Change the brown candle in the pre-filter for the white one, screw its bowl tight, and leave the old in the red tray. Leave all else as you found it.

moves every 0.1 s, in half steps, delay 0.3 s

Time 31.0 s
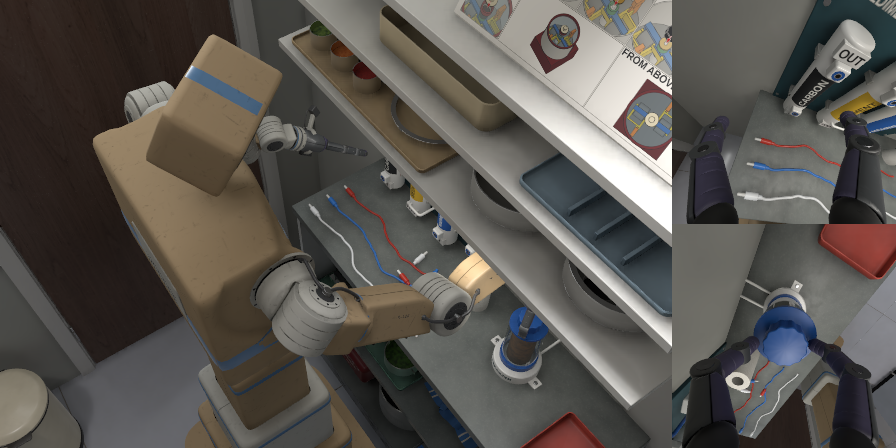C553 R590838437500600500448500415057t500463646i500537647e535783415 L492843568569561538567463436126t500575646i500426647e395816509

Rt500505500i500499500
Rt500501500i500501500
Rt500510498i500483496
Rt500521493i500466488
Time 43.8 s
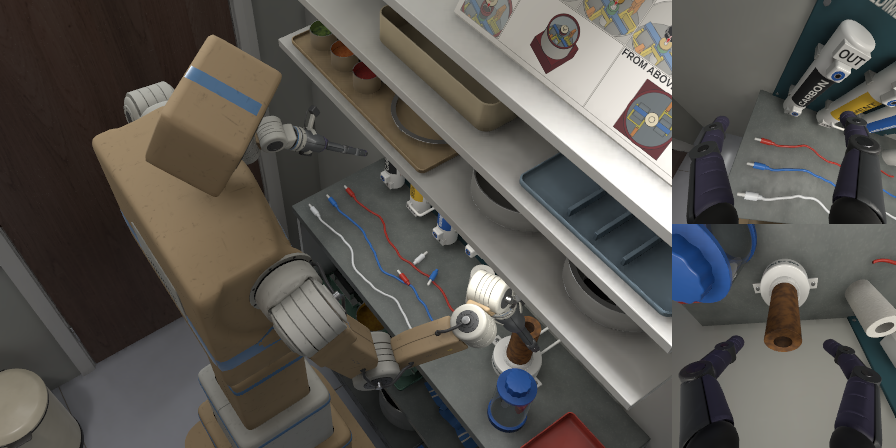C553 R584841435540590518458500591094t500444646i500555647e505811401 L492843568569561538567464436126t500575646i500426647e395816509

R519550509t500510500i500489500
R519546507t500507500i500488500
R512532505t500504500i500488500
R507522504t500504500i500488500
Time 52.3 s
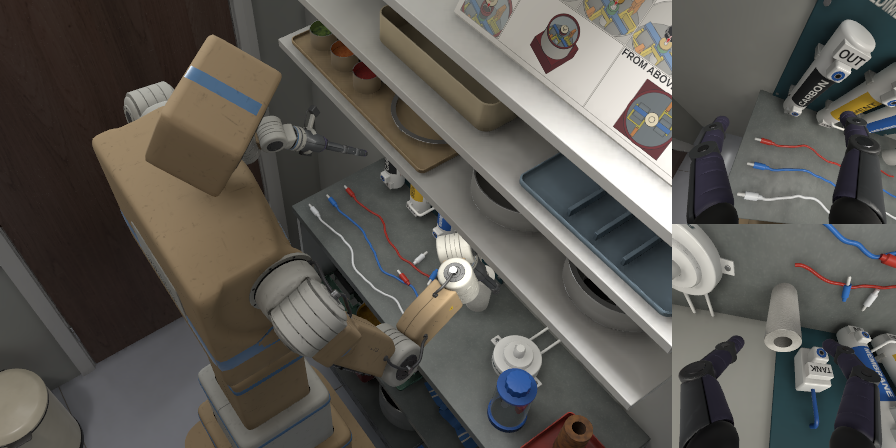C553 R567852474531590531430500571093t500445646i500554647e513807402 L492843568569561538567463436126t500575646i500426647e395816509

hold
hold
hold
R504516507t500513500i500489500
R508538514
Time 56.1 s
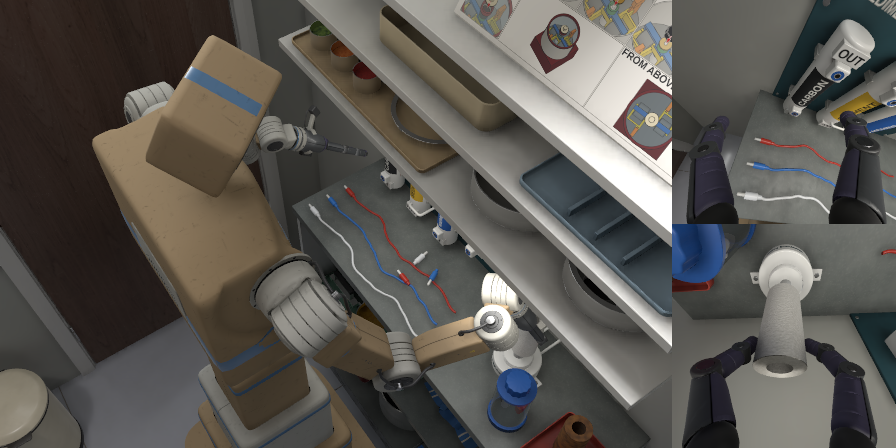C553 R590843437539590520454500589049t500464646i500529646e514807399 L492843568569561538567464436126t500575646i500426647e395816509

hold
R496496499
hold
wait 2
R497506503499500498500
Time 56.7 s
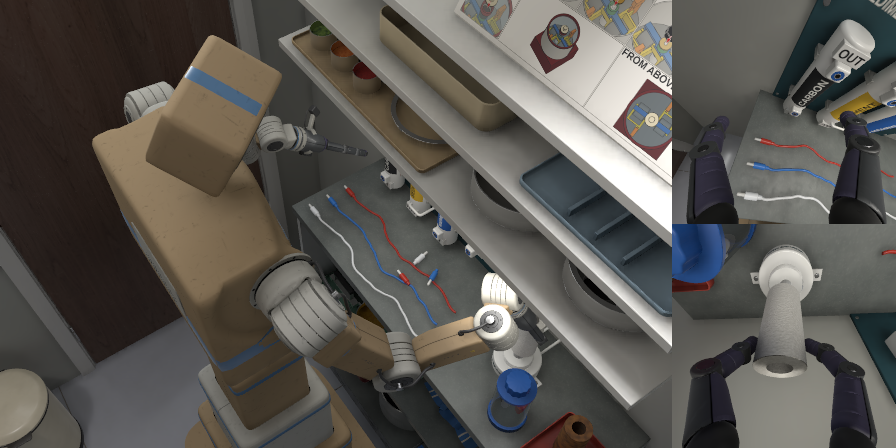C553 R590843437539590520454500589049t500464646i500529646e514807399 L492843568569561538567464436126t500575646i500426647e395816509

R494516506499500496500
R492524502
R494526500501500498500
R498526499
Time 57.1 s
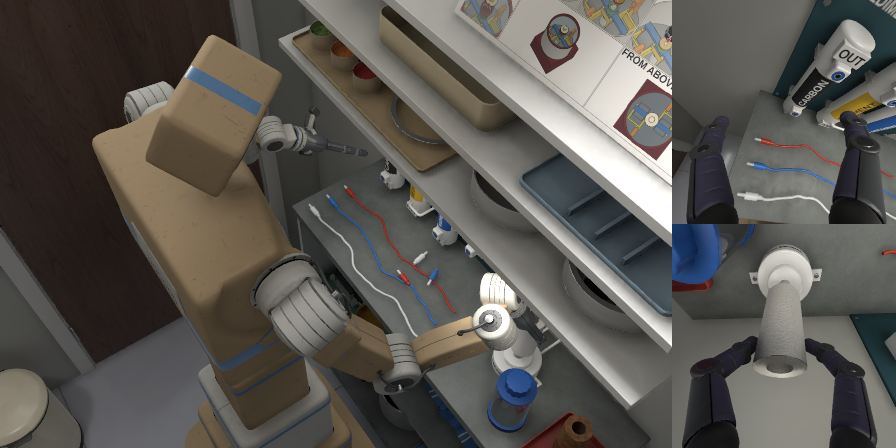C553 R589844437539590520454501589049t500464646i500529646e514807398 L492843568569561538567463436126t500575646i500426647e395816509

R498526499
R498522499
R498518499
hold
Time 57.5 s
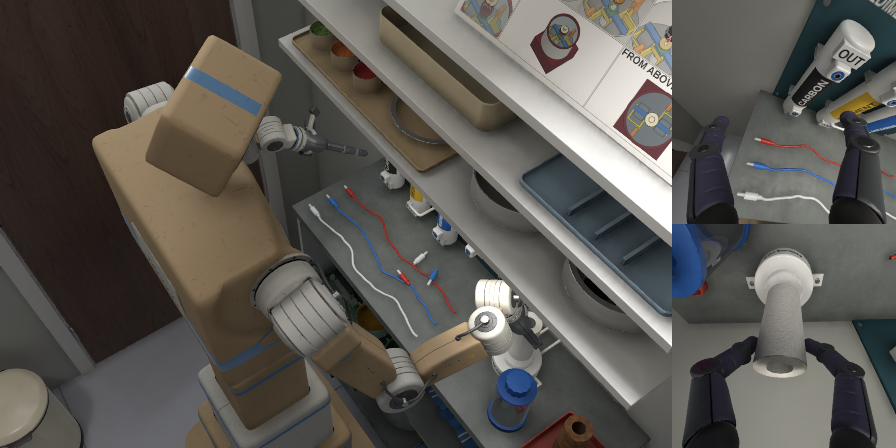C553 R589850438541589520454501589049t500464646i500529646e515808390 L492843568569561538567464436126t500575646i500426647e395816509

R498500499
hold
hold
Rt500507499i500490498
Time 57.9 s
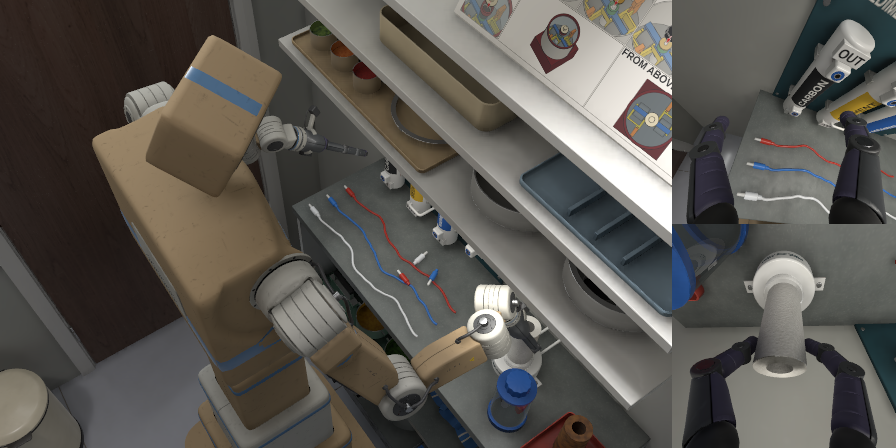C553 R589853438541589520454501589049t500464646i500529646e515808387 L492843568569561538567464436126t500575646i500426647e395816509

Rt500501500i500499500
Rt500498500i500502500
R498492501t500496500i500504500
R496466499503504491500t500490500i500514500
R495438497507508481500t500477500i500526500
R491428484509512474500t500473500i500532500
R488432468510514470500t500484500i500523499
R482456447511516467500t500492500i500512499e486482366
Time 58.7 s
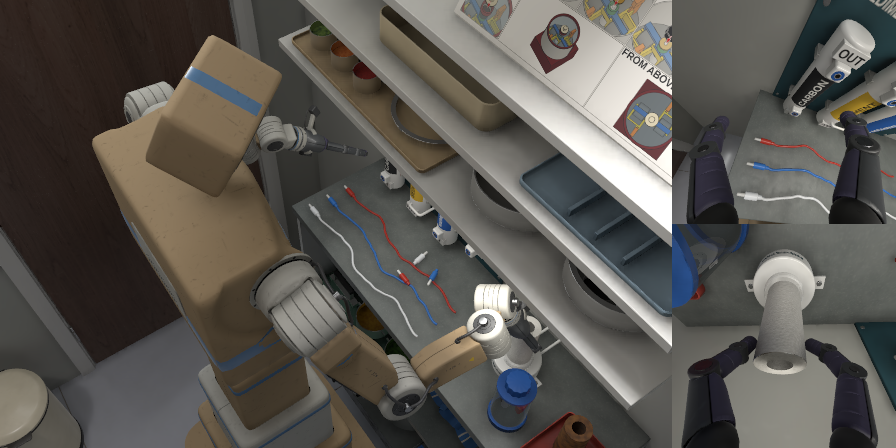C553 R589851438543588520455501589059t500459646i500534647e514808386 L492843568569561538567464436126t500575646i500426647e395816509

R474482437513514469500e513438323
R469500434514512471500e535406326
R472506435511510476500t500501500
R476506436509510476500
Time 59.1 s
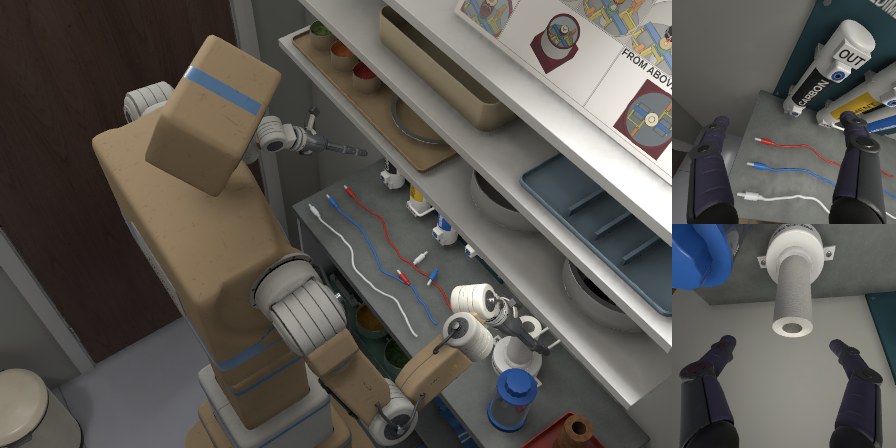C553 R587838432561576520464504593112t500435646i500564647e510809371 L492843568569561538567463436126t500575646i500426647e395816509

R476504434511512474500e484484467
R475502430510514472500
R479500437507514475500
R485500450506512479500
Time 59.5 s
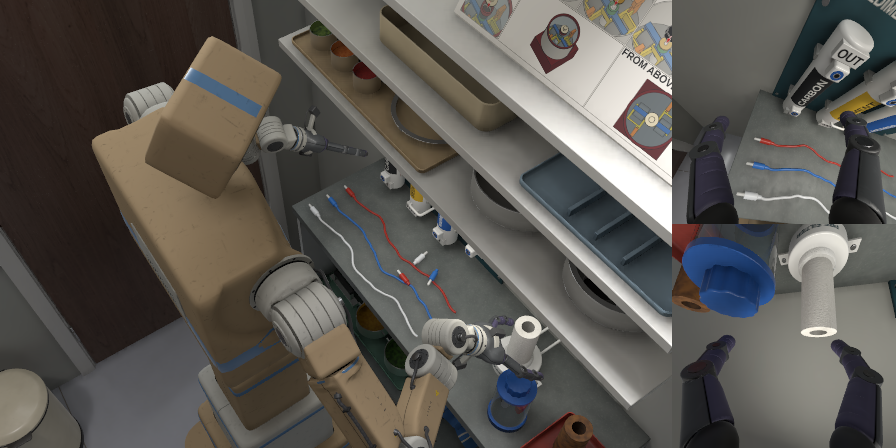C553 R582839419575562521471502596114t500434646i500565647e515793345 L492843568569561538567464436126t500575646i500426647e396816509

R492500473504508486500
hold
hold
hold
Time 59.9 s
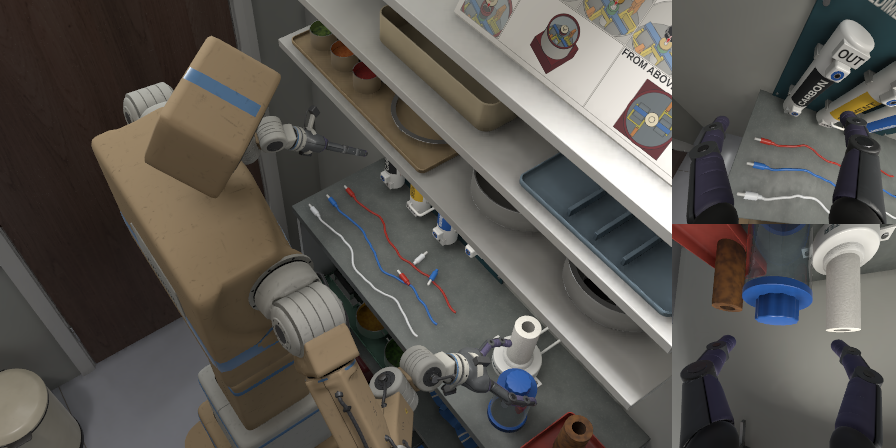C553 R578839407586548518479500598114t500434646i500565647e508794341 L492843568569561538567464436126t500575646i500426647e396816509

hold
R498496499
R498510499t500509500i500490500
R500540500t500512500i500488500
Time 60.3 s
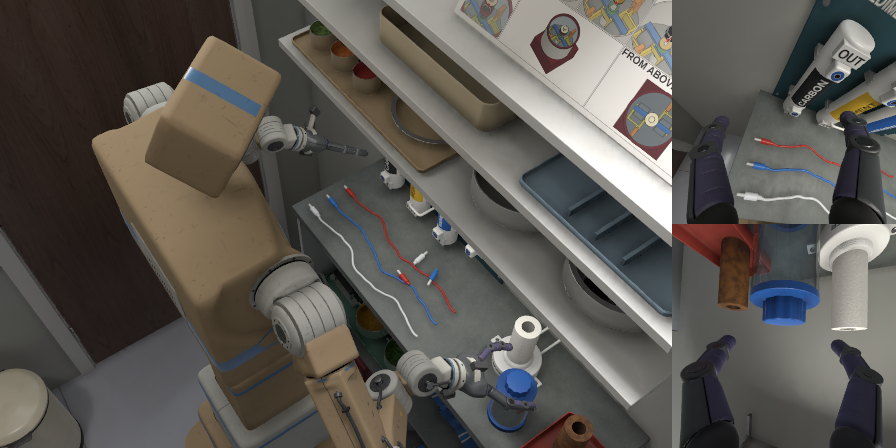C553 R578839406587545517481500598114t500434646i500565647e507795341 L492843568569561538567464436126t500575646i500426647e396816510

R500568500i500488500
R498578501t500506500i500488500
R496570499t500504500i500488500
R496552499t500504500i500488500
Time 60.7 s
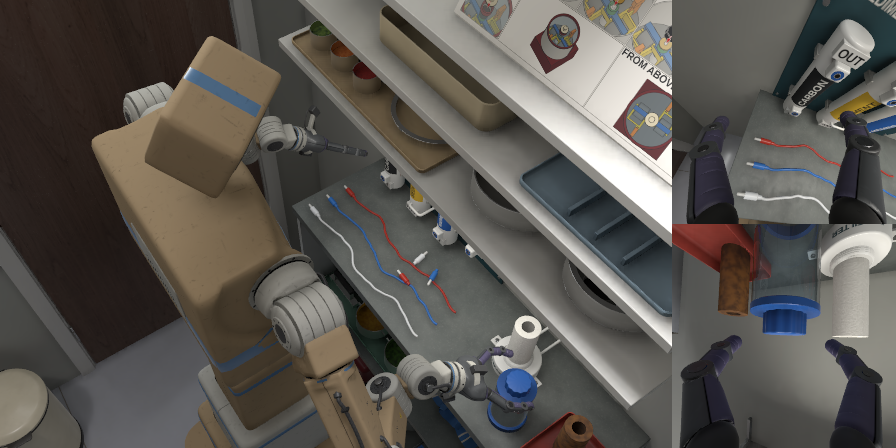C553 R579845406588545517481500598095t500444646i500556647e506796342 L492843568569561538567464436126t500575646i500426647e396816509

R496530499t500506500i500495500
R498514501t500508500i500501500
Rt500509500
Rt500503500i500489499
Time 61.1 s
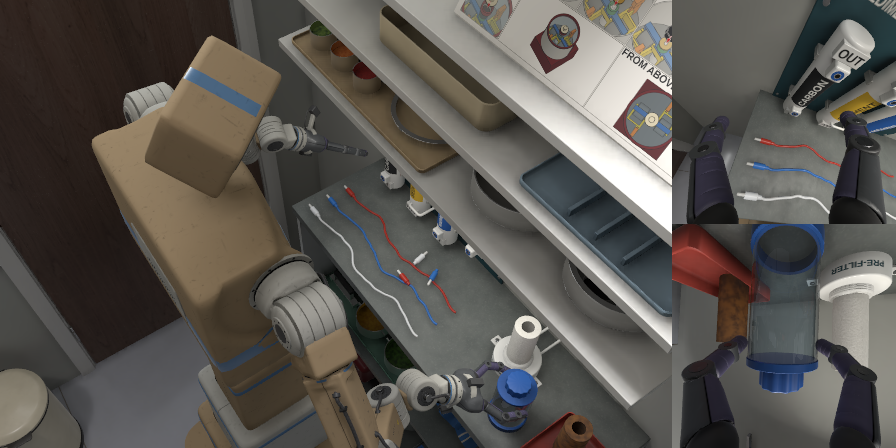C553 R579858406588545517481500598078t500449646i500544647e503801347 L492843568569561538567464436126t500575646i500426647e396816510

Rt500509499i500473496
Rt500517498i500461491
Rt500521498i500464492
Rt500526496i500464491
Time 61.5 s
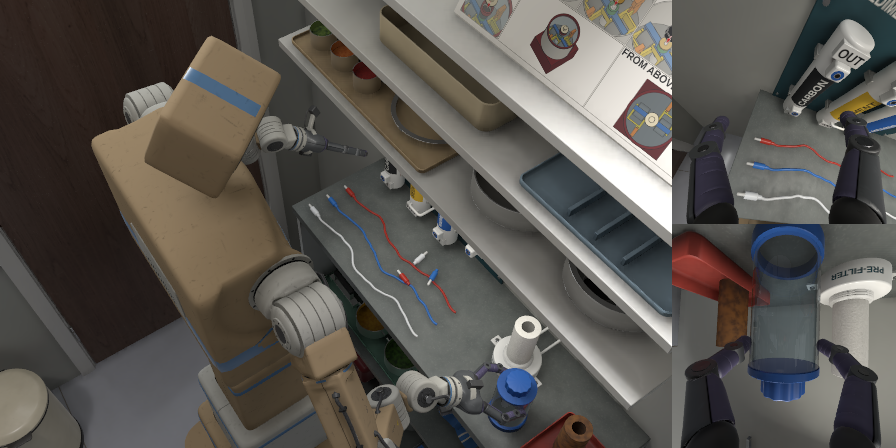C553 R579860406587545517481500598075t500454646i500545646e503801348 L492843568569561538567464436126t500575646i500426647e396816509

Ri500465491
hold
Rt500525497i500464491
hold
R498484499
R498456499
R498424499
R498398501e524464470
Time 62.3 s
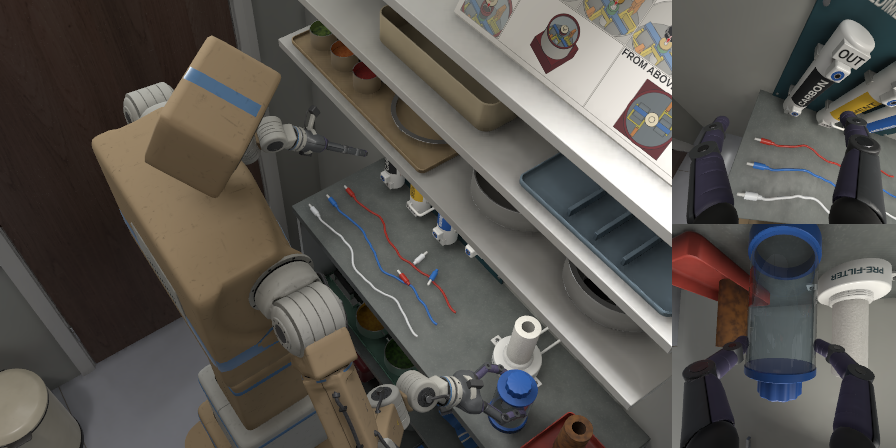C553 R579860406587545517481500598072t500452646i500541646e503801348 L492843568569561538567464436126t500575646i500426647e396816509

R498386501
R498382501
R499382504
R501384510499496498500
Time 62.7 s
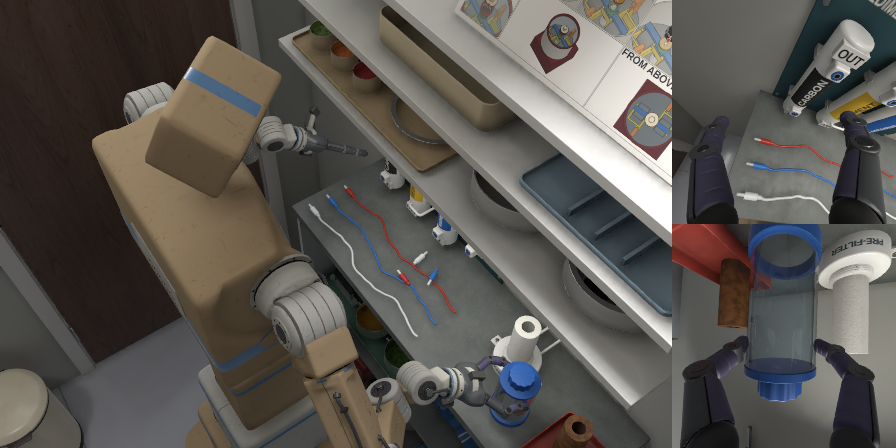C553 R579847405587546517481500598072t500452646i500541646e505797343 L492843568569561538567464436126t500575646i500426647e396816509

R508394527499488498500
R518414551501474498500
R524440572501466498500
R525466576500462500500
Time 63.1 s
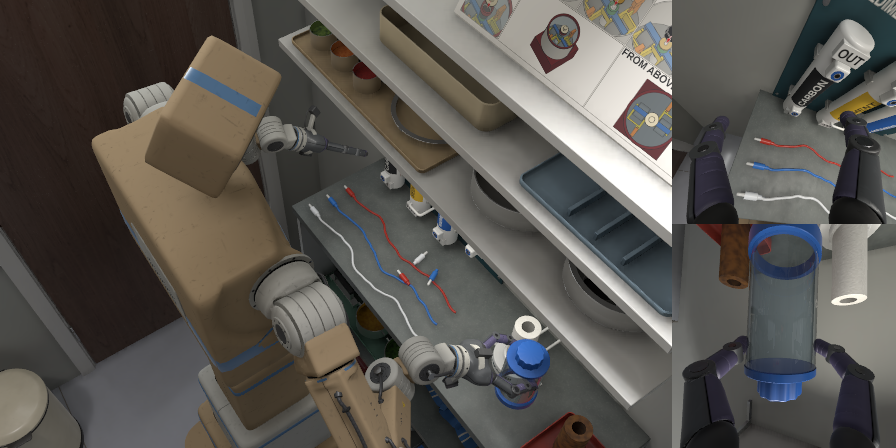C553 R579824406587546518480500598072t500452646i500541646e510791339 L492843568569561538567464436126t500575646i500426647e396816509

R525484574501464502500
R522496571499472502500
R519500569501482502500
R515502562
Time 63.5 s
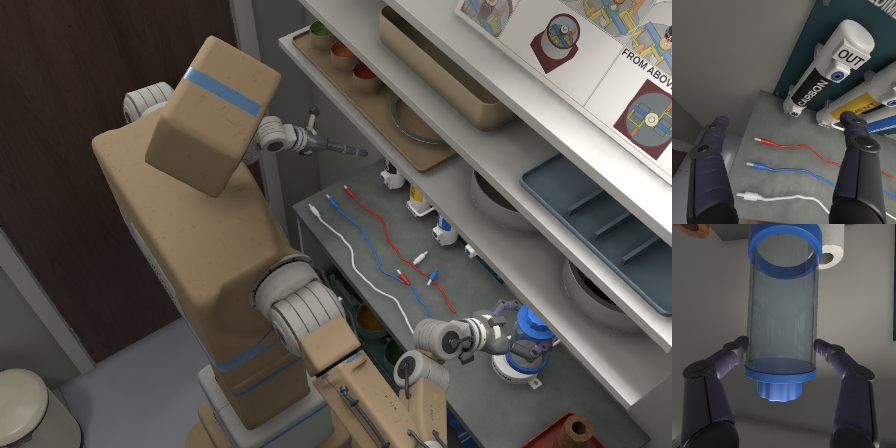C553 R584810420582544536460500592072t500453646i500541646e523774335 L492843568569561538567464436126t500575646i500426647e396816509

R510502545501496502500
R503500522
R498496507
hold
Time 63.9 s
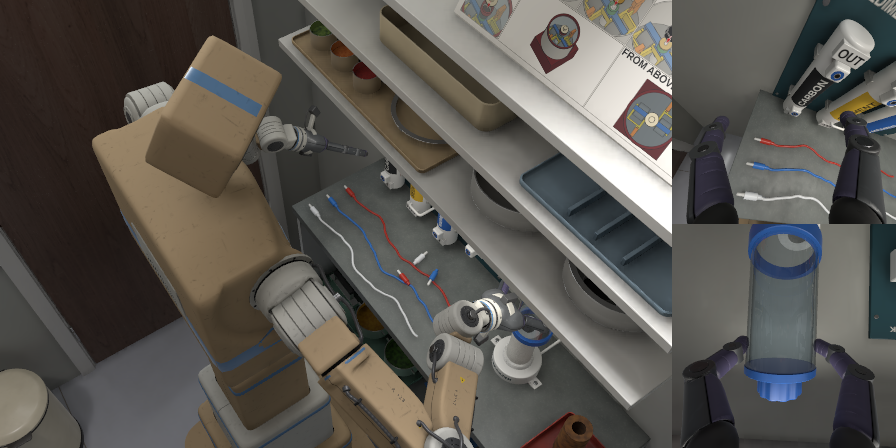C553 R589810434576545546448500586072t500452646i500541646e528775341 L492843568569561538567464436126t500575646i500426647e396816509

hold
R492518502503500495500
R489540504502500493500
R487564500
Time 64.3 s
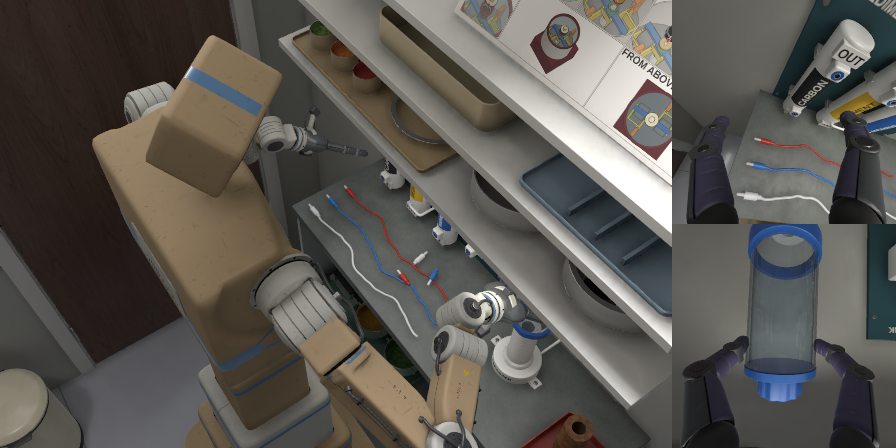C553 R589811437576546547448500585072t500452646i500541646e529777344 L492843568569561538567464436126t500575646i500426647e395816509

R492576500501500498500
R496588499
R496588499
R496588499e483538528
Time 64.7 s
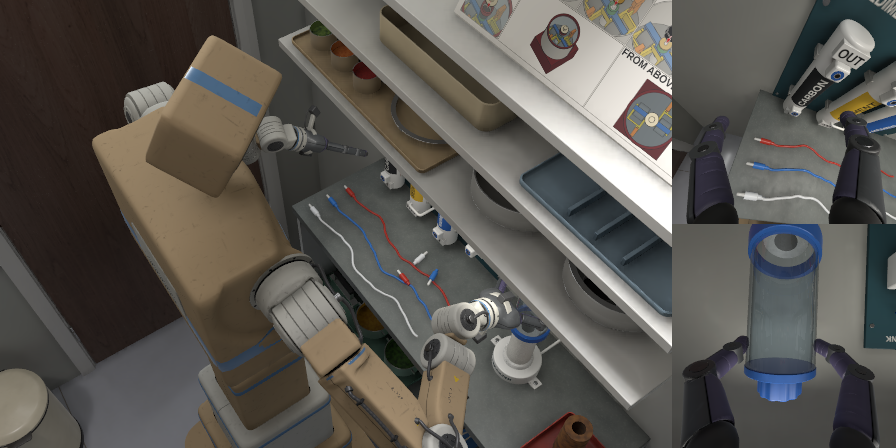C553 R588818437577543547447500585072t500452646i500541646e526783345 L492843568569561538567464436126t500575646i500426647e395816509

R496582499
R496566501
R496548499
R496534499
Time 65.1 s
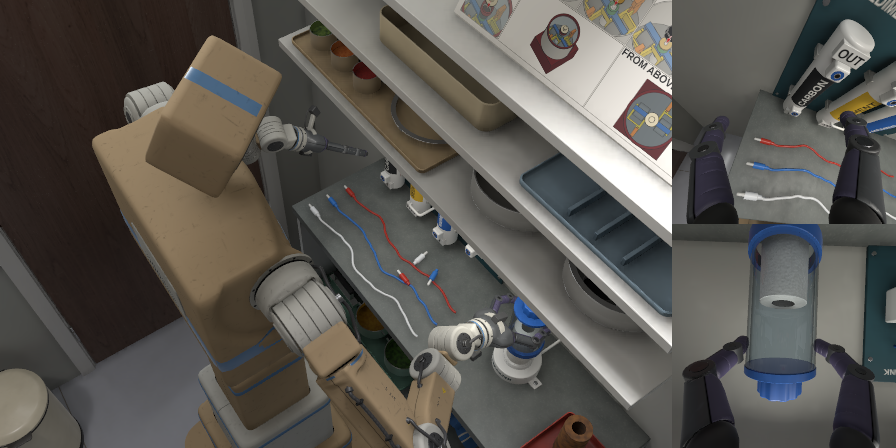C553 R588837437577543548447500585072t500452646i500541646e521792350 L492843568569561538567464436126t500575646i500426647e396816509

R496522501500502500500
R497510503500510500500
R497502503498518501500
R497502503498524501500
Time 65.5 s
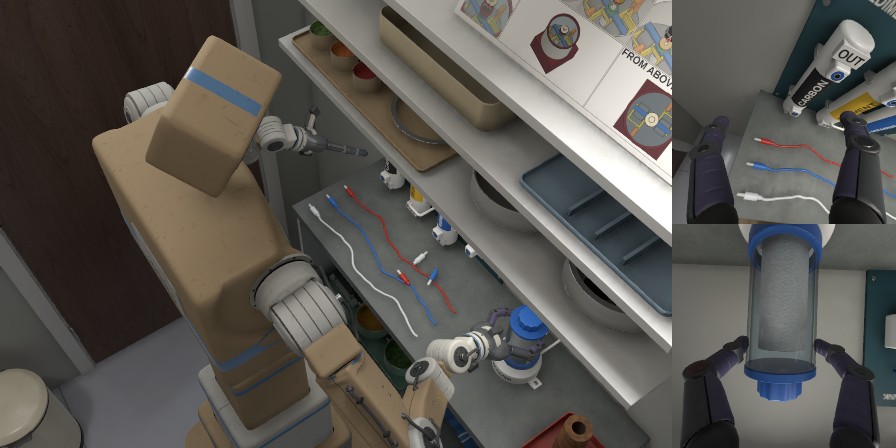C553 R588849437577542548447500585072t500452646i500541646e519797354 L492843568569561538567464436126t500575646i500426647e396816509

R497502505500528500500
R497502505500532500500
R497502503499530502500
R497502503499520502500
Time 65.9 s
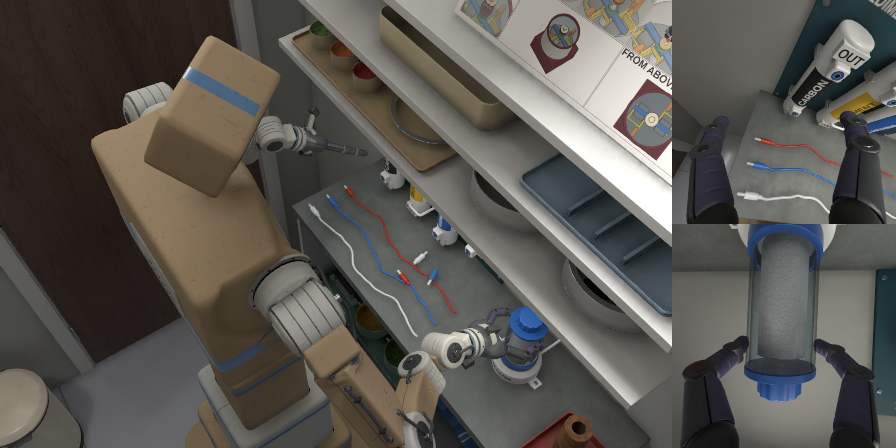C553 R588850437582542539457501590072t500452646i500541646e516801359 L492843568569561538567464436126t500575646i500426647e396816509

hold
R498502499500502500500
hold
R498496499
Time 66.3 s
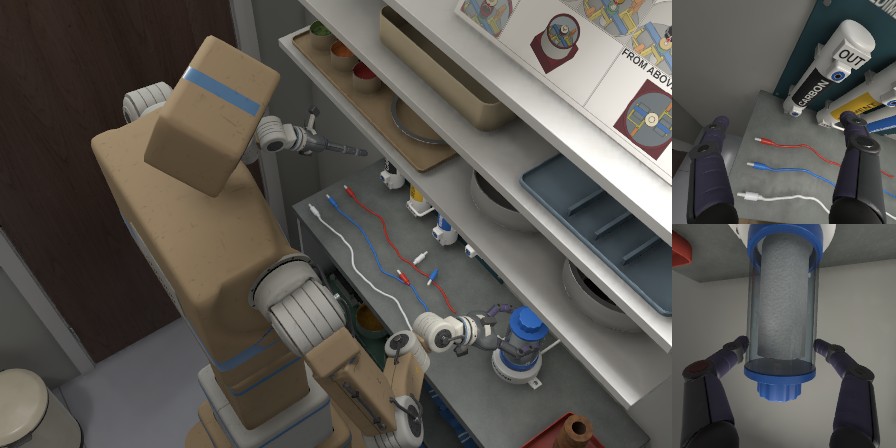C553 R588850438587543523474500597072t500452646i500541646e513807369 L492843568569561538567464436126t500575646i500426647e396816510

hold
hold
R498498499
R498496499
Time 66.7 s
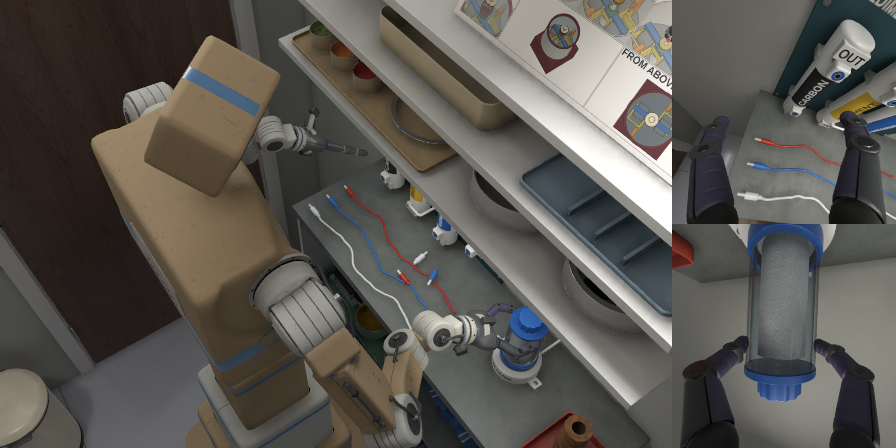C553 R588850437588542523475501597072t500452646i500541646e513807369 L492843568569561538567464436126t500575646i500426647e396816509

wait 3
Rt500524497i500466491
R498500499t500511500i500483498
R498502501t500499500i500500501
Rt500498500i500502500
R498500501499500502500t500496500i500504500
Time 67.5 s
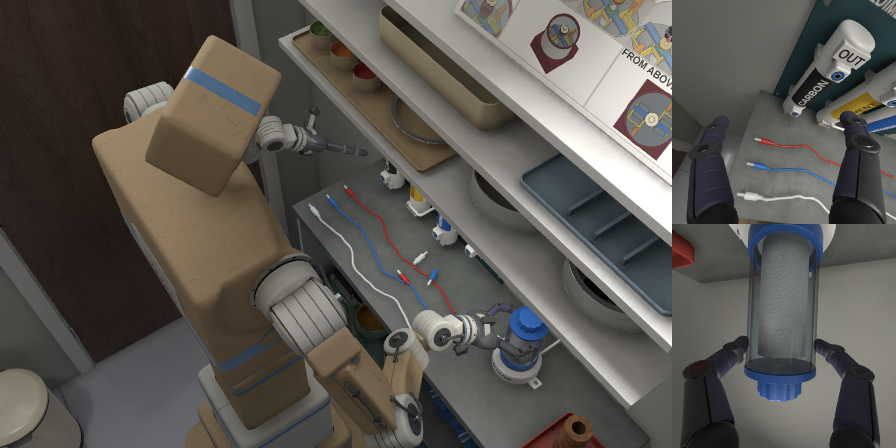C553 R588850437587543523475500597072t500452646i500541646e513807369 L492843568569561538567464436126t500575646i500426647e395816509

R500484500497498511500t500492500i500512500
R504464499496498522500t500492500i500511500
R503446497493496531500t500498500i500507500
R504440499490494536500t500502500
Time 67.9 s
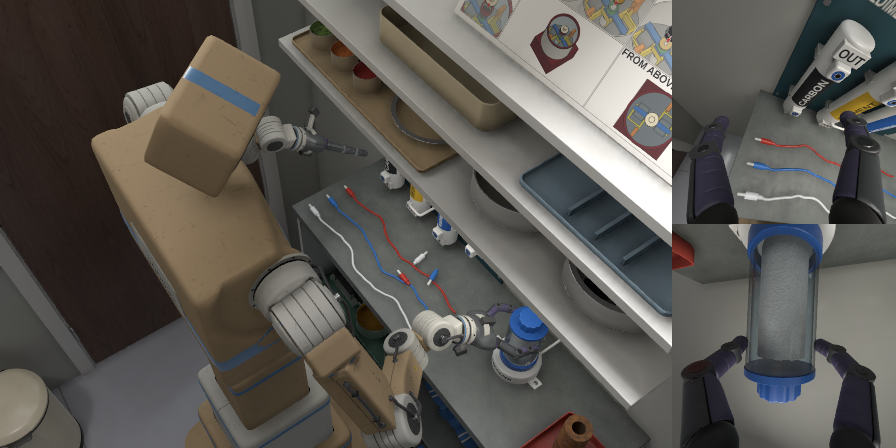C553 R588850438587544522475501597079t500449646i500544647e513806368 L492843568569561538567464436126t500575646i500426647e396816509

R504440499488492537500
R505450496488494535500t500502500
R504470493486494536500
R500490494484494538500
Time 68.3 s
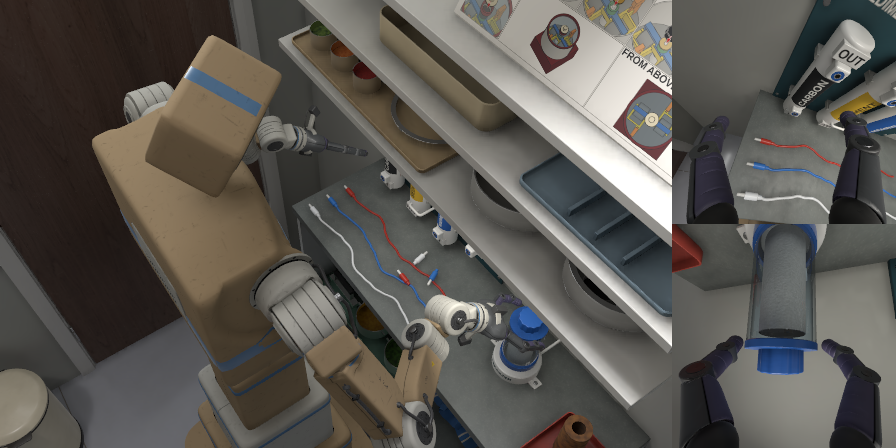C553 R589842438576560522472499596092t500444646i500553647e517803364 L492843568569561538567464436126t500575646i500426647e396816509

R498498499485494540500
R499498502485494540500
R501498504484492538500
R502496501484492538500
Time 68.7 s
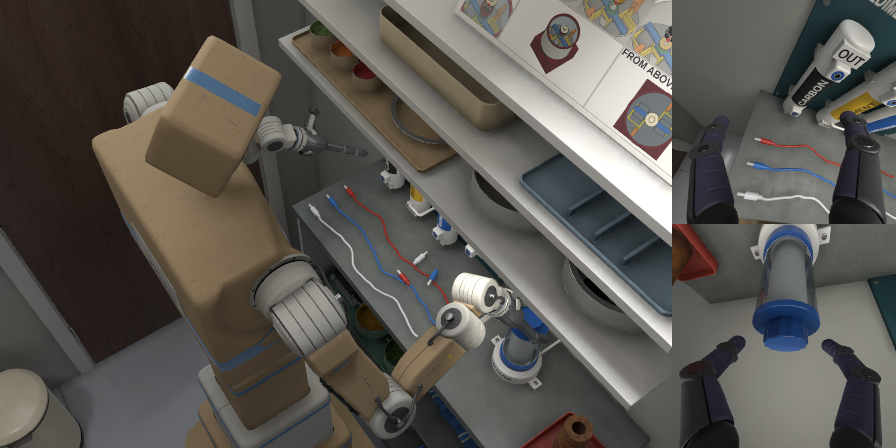C553 R590836437558579519468501595090t500446646i500553647e509811383 L492843568569561538567464436126t500575646i500426647e396816509

R502496501484494538500
R502496501484494536500
R501496502485494534500
R500496500487496531500
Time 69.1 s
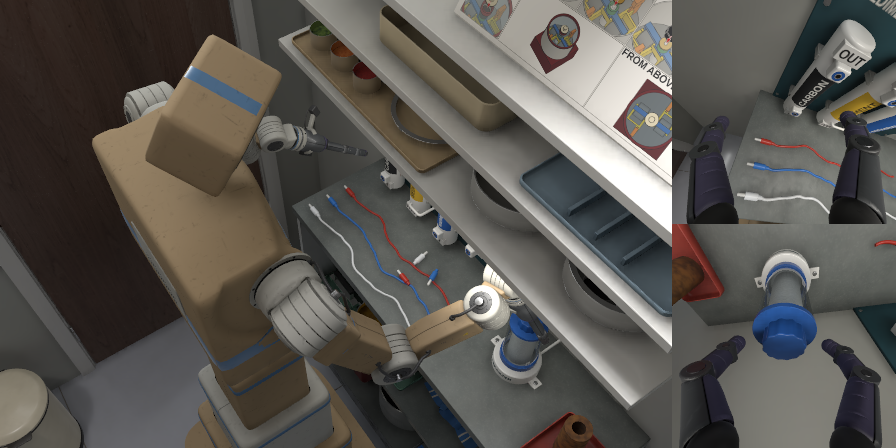C553 R590837437533594512463501593090t500446646i500553647e514806404 L492843568569561538567464436126t500575646i500426647e395816509

R499496498491498526500
R499496498493498519500
R499496498497498509500
R498496499
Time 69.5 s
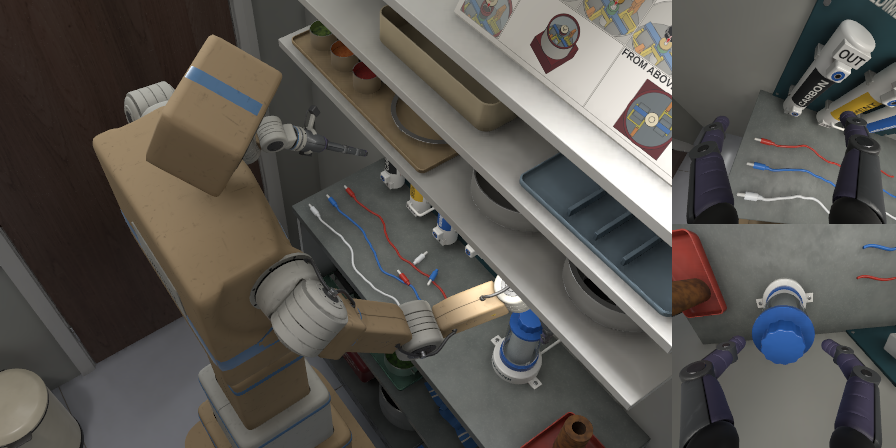C553 R590837437509600503459501591090t500446646i500553647e525796410 L492843568569561538567464436126t500575646i500426647e395816509

hold
R498498499500500500500
hold
hold
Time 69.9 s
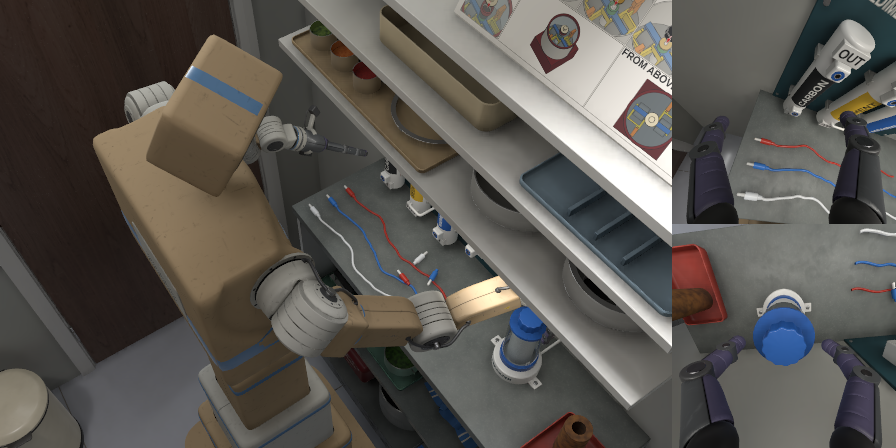C553 R590837437500600500458500591090t500446646i500553647e530792411 L492843568569561538567464436126t500575646i500426647e395816509

R498496499500454500500t500504500i500496500
R496496499500408500500t500511500i500488500
R496496499500382500500t500511500
R498496499500382500500t500508500i500488500
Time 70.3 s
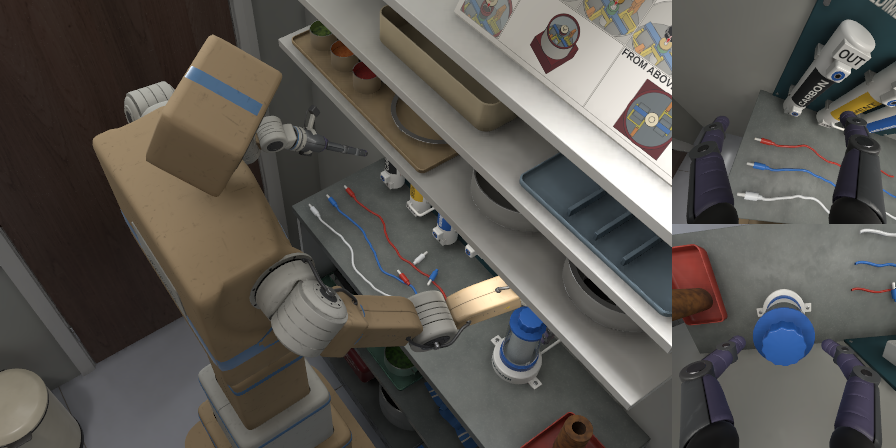C553 R590837437500600500458500591090t500446646i500553647e530792411 L492843568569561538567464436126t500575646i500426647e395816509

R498498499500382500500t500505500i500488500
R498496499500384500500t500504500i500488500
R498496499500382500500t500505500i500488500
R498496499500390500500t500511500i500495500
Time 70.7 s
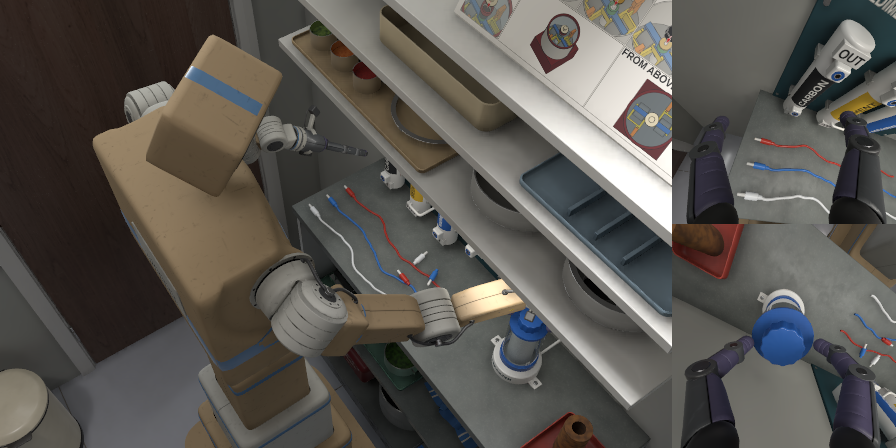C553 R590837437500600500408500539068t500457646i500542647e532789412 L492843568569561538567464436126t500575646i500426647e395816509

R497498497500430500500t500512500i500499500
Rt500501500i500495499
R497496497500498500500t500508497i500480494
R495496497500506500500t500519494i500464486
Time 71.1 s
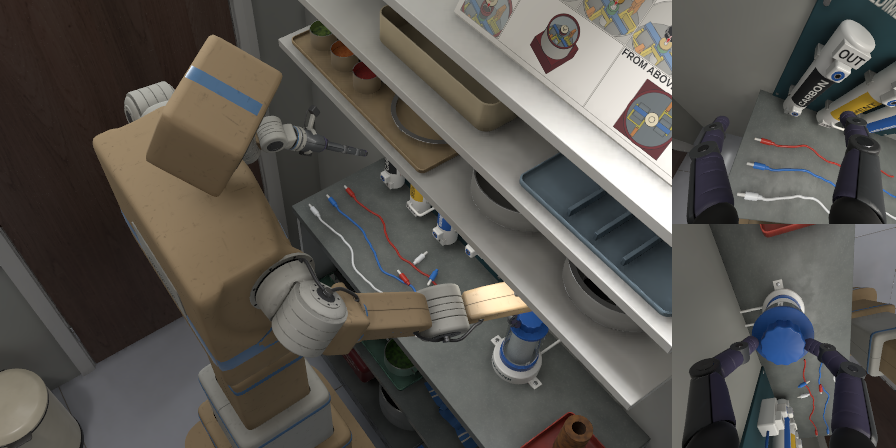C553 R590837437500600499408500460051t500464646i500531647e536784411 L492843568569561538567464436126t500575646i500426647e395816509

R496496499502508499500t500527491i500457480
R498496499502508499500t500527491i500459481
R498496499500508500500t500529490i500458480
R498496499500508500500
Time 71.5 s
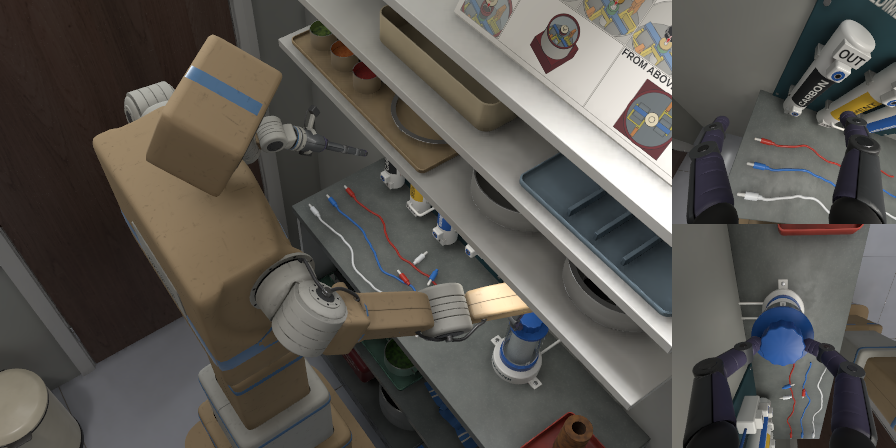C553 R590838437500600499413500450045t500467646i500528646e537784411 L492843568569561538567463436126t500575646i500426647e395816509

R498496499500508500500
R498496499500514500500i500457480
R498496499500548500500
R498496499500586500500
